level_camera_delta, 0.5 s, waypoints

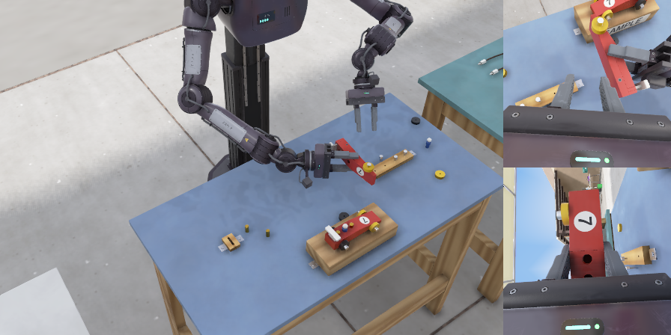R 282 1265 1199, 100 0 -6, 0 100 0, 44. L 325 1197 1280, 5 77 -64, -100 0 -9, 37. Base. Camera 1396, -2 73 68, 100 3 0

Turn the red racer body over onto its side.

R501499501500500500490 L566585531503499501490 B500500500
